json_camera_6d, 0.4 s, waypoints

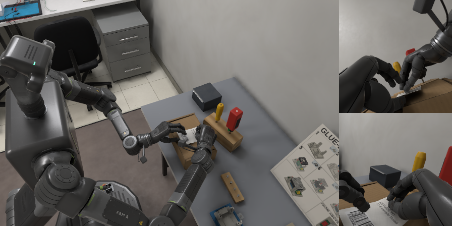R 131 85 1163, -19 -2 98, 53 -85 8, 0, tips 16 44 124, 24 54 125, 7 51 124, -10 41 61, -21 40 55. L 53 100 1136, 88 16 44, -38 79 48, 24, tips 15 -26 125, 24 -65 125, 6 -66 125, -10 -40 65, -21 -39 59. Base. Camera 1033, 1 -65 -76
{"right": {"position": [0.131, 0.085, 1.163], "rotation": [-0.827, -0.534, -0.175, 0.528, -0.845, 0.084], "gripper": 0.000, "thumb": [0.016, 0.044, 0.124], "index": [0.024, 0.054, 0.125], "middle": [0.007, 0.051, 0.124], "ring": [-0.010, 0.041, 0.061], "little": [-0.021, 0.040, 0.055]}, "left": {"position": [0.053, 0.100, 1.136], "rotation": [0.269, 0.592, -0.760, -0.385, 0.789, 0.479], "gripper": 0.024, "thumb": [0.015, -0.026, 0.125], "index": [0.024, -0.065, 0.125], "middle": [0.006, -0.066, 0.125], "ring": [-0.010, -0.040, 0.065], "little": [-0.021, -0.039, 0.059]}, "base": [0.000, 0.000, 0.000]}

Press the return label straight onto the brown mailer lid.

{"right": {"position": [0.104, 0.101, 1.163], "rotation": [-0.827, -0.536, -0.172, 0.527, -0.844, 0.097], "gripper": 0.000, "thumb": [0.015, 0.047, 0.124], "index": [0.024, 0.052, 0.124], "middle": [0.006, 0.049, 0.124], "ring": [-0.010, 0.042, 0.060], "little": [-0.021, 0.040, 0.054]}, "left": {"position": [0.008, 0.089, 1.132], "rotation": [0.264, 0.592, -0.762, -0.390, 0.788, 0.477], "gripper": 0.044, "thumb": [0.016, -0.012, 0.124], "index": [0.024, -0.071, 0.125], "middle": [0.006, -0.071, 0.125], "ring": [-0.010, -0.040, 0.066], "little": [-0.021, -0.039, 0.060]}, "base": [0.000, 0.000, -0.001]}
